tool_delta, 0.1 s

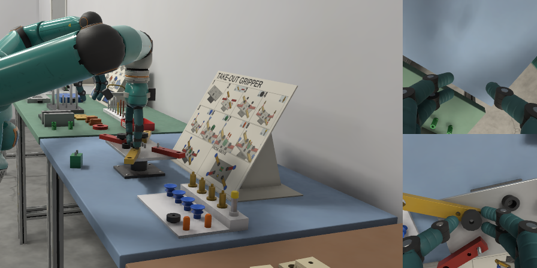R -152 266 1255, 0 100 1, -26 -1 97, 29, tips 0 -24 145, 12 22 147, -12 23 147. L -354 212 1671, 0 100 0, -57 0 -82, 41, tips 0 30 145, 12 -29 146, -12 -29 146. Base. Camera 1217, 1 19 98, 100 -5 0

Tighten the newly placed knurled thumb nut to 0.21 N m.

R499501500500500442499t500500500i500500500m500500500 L500500500500500500499t500500500i500500500m500501500 B500500500
